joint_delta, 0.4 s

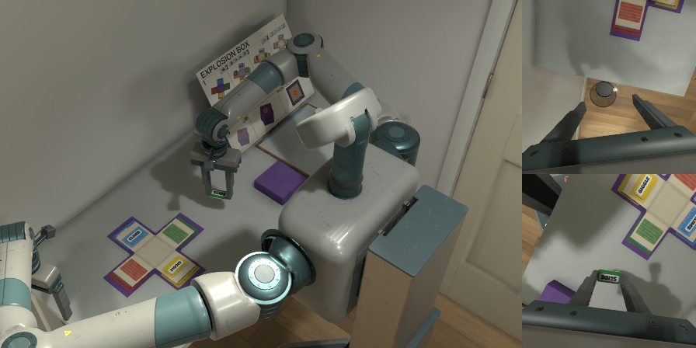R joints 89 29 -100 116 -95 82 -27, 508 -93 82, -1 -1 -100, 91 41 -1, 53. L joints 103 68 -112 103 -88 79 -36, 555 467 120, -1 0 -100, -94 -35 0, 110. Torso joints 696. Base. Camera -356 746 1431, 44 -52 -73, -77 -64 0

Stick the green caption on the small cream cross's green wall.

R488334519353510503713490 L500500500501500500501500 B500500500
